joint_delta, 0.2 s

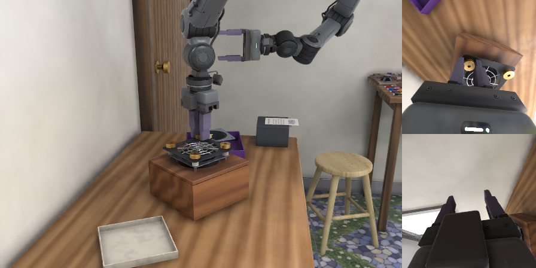R joints 20 43 -74 116 51 -18 117, 505 -99 345, 95 33 0, 0 0 -100, 70. L joints 88 28 -128 85 -50 1 -152, 496 216 151, 0 0 -100, -86 50 0, 25. Torso joints 608. Base. Camera 219 1211 508, 25 -91 -33, -97 -26 -2

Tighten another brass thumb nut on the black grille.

L507495487501509506442510 B500500500
